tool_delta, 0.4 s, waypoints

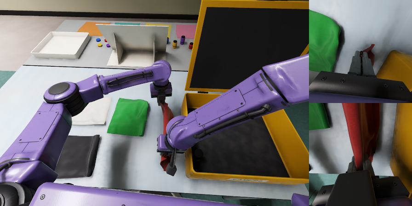R 42 565 163, -18 98 3, 98 18 0, 17. L 33 568 410, 4 100 0, 100 -4 8, 8. Base. Head 6 54. Camera 643, 0 81 58, 100 0 0

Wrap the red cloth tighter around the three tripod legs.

R501505491517501491492 L500488491499500490496 B500500500 E500500
